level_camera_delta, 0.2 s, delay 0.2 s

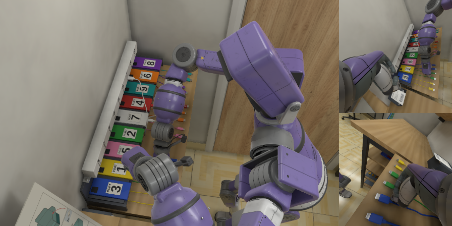R -13 1223 545, 7 100 5, -16 6 -98, 0, tips 17 37 106, 19 53 107, 6 43 72, -10 40 64. L -72 818 380, 0 100 0, 58 0 -82, 4, tips 18 -33 107, 18 -61 108, 6 -43 74, -10 -40 66. Base. Camera 2078, 0 82 58, 100 0 0

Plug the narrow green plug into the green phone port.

R500502501500500500500t500504498i501496499m500500496r500501496 L500500500500500500501t500500500i500500500m500500500r500500500 B500500500
